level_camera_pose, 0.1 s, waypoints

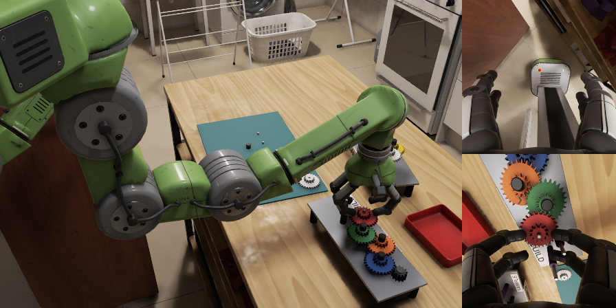R 255 668 667, 0 100 0, -100 0 2, 33, tips 18 -25 130, 18 25 130, -18 25 131, -18 -25 131. L -365 657 902, 0 100 0, 90 0 -44, 126, tips 18 74 147, 18 -74 147, -18 -74 147, -18 74 147. Base. Camera 762, -2 61 79, 100 4 0
R564667417500600500400500502033t500500500i500500500m500500500r500500500 L409664476500600500590500456126t500500500i500500500m500500500r500500500 B500500500

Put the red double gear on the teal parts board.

R563668417500600500400500502025t500505500i500495500m500495500r500505500
